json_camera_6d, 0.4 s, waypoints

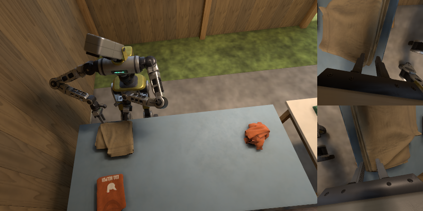R -457 124 1541, 29 80 52, 4 53 -85, 32. L -268 101 1540, -12 84 52, -4 -53 85, 32. Base. Camera 1426, -6 -52 -85
{"right": {"position": [-0.457, 0.124, 1.541], "rotation": [0.956, -0.266, -0.126, 0.037, 0.533, -0.845], "gripper": 0.032}, "left": {"position": [-0.268, 0.101, 1.540], "rotation": [-0.992, -0.078, -0.096, -0.040, -0.532, 0.846], "gripper": 0.032}, "base": [0.000, 0.000, 0.000]}

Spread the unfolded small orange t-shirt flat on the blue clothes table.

{"right": {"position": [-0.481, 0.095, 1.395], "rotation": [0.958, -0.232, -0.171, 0.060, 0.742, -0.668], "gripper": 0.032}, "left": {"position": [-0.246, 0.070, 1.391], "rotation": [-0.989, -0.044, -0.140, -0.062, -0.741, 0.669], "gripper": 0.032}, "base": [0.000, 0.000, 0.000]}
